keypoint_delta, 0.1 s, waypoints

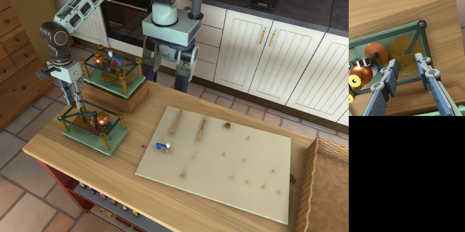R -388 704 649, -5 99 -11, -90 0 45, 34. Base. Camera 1703, 1 77 63, 100 -1 0

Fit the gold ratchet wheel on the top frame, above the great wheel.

R504510496470500515530500485 B500500500
